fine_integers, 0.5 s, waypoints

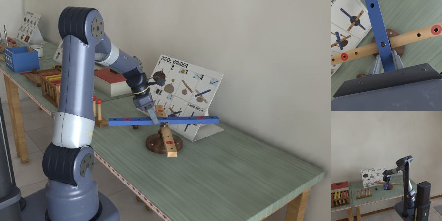R 491 77 114, 30 -27 -91, -66 -75 0, 32. Base. Camera -358 -704 625, 70 60 -38, 66 -75 3
49088,7735,11391,27448,-10425,5807,3155,0,0,0

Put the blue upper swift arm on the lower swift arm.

49070,7453,10591,27472,-10370,5850,1956,51,51,-6
